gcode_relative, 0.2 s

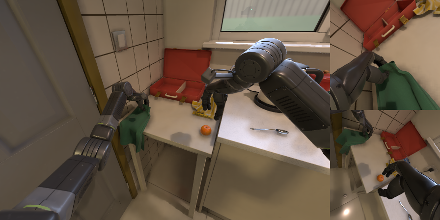R 545 31 1054, 0 0 -100, 82 57 0, 46, tips 15 17 124, 24 77 125, 6 78 125, -10 40 66, -21 39 60. L 711 410 880, 11 0 -99, -99 8 -11, 2, tips 16 -41 122, 23 -58 125, 6 -57 124, -10 -43 56, -22 -42 51. Base. Head 21 29. Camera 130 35 1331, 76 32 -56, 36 -93 -4

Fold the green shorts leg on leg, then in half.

T1 G91 G1 X2.6 Y0.0 Z-1.3 A0.0 B0.2 C0.0 S45.7
T2 G91 G1 X2.2 Y0.0 Z-1.7 A0.0 B0.0 C0.0 S0.0
M100 (base) 44.5 -3.9 0.1
